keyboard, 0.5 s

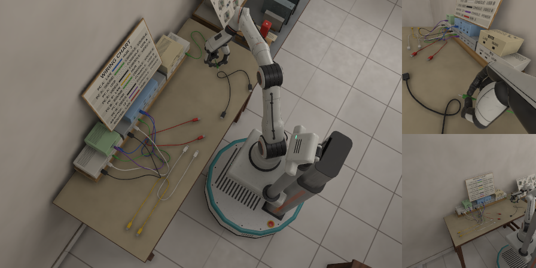R 190 1934 1054, 9 89 -44, -98 0 -20, 0, tips 25 52 154, 26 78 156, 9 64 89, -14 61 80, -31 59 72. Base. Camera 1973, 5 94 33, 100 -6 0

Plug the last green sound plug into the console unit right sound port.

> a28 r31 s27 e21 thumb 1 7 -4 index 2 -6 -4
